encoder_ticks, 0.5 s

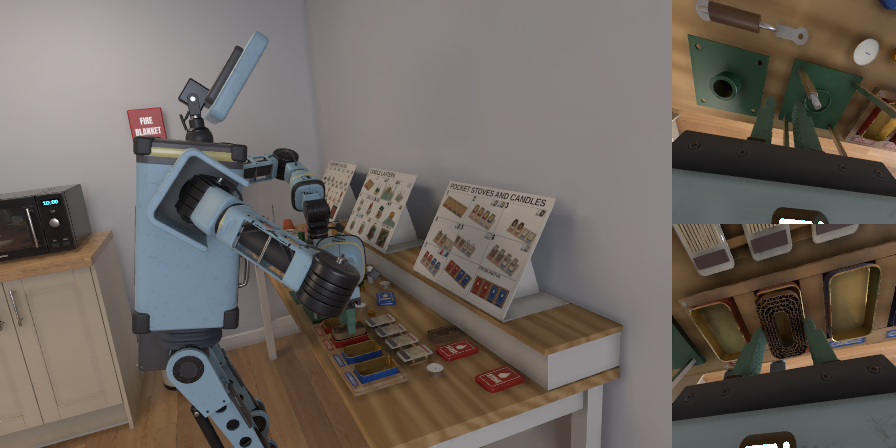R joints 61 50 -78 124 58 -88 72, 322 -202 859, 0 1 -100, 0 -100 -1, 48. L joints 105 27 -118 117 81 -65 92, 349 101 908, -1 0 -100, 2 -100 0, 23. Torso joints 502. Base. Camera 2 -1222 1386, 29 93 -23, 94 -32 -10
2740,2613,1162,3455,2710,1051,2867,48,3241,2354,709,3375,2973,1306,3097,23,502,0,0,2048

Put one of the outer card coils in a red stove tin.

2727,2607,1154,3438,2692,1064,2860,42,3241,2354,709,3375,2973,1306,3097,23,502,0,0,2048
